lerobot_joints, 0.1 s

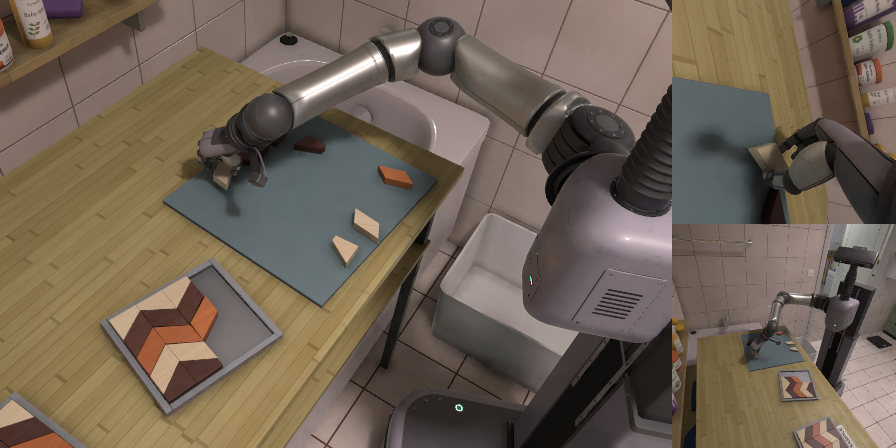R joints 99 40 69 83 -122 -61 49, 633 -201 843, 0 -31 -95, 100 1 -1, 15, tips 13 19 104, 13 56 105, 6 37 60, -9 34 53. Torso joints 687. Base. Camera 350 564 1618, 6 -66 -75, -98 -18 8
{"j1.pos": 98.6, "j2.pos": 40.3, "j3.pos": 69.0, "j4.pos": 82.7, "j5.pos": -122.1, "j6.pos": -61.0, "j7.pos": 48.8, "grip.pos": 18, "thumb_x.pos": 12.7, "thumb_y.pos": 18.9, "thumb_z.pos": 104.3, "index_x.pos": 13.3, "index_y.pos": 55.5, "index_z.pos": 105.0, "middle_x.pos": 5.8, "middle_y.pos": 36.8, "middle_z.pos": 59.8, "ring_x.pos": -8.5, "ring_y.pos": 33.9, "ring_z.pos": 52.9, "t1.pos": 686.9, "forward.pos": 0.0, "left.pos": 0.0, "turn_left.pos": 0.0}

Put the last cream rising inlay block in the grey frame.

{"j1.pos": 101.2, "j2.pos": 41.7, "j3.pos": 69.6, "j4.pos": 85.4, "j5.pos": -118.8, "j6.pos": -59.5, "j7.pos": 41.7, "grip.pos": 0, "thumb_x.pos": 13.6, "thumb_y.pos": 31.6, "thumb_z.pos": 101.5, "index_x.pos": 13.8, "index_y.pos": 43.6, "index_z.pos": 102.3, "middle_x.pos": 5.8, "middle_y.pos": 36.9, "middle_z.pos": 57.6, "ring_x.pos": -8.5, "ring_y.pos": 33.9, "ring_z.pos": 50.9, "t1.pos": 686.9, "forward.pos": 0.0, "left.pos": 0.0, "turn_left.pos": 0.0}
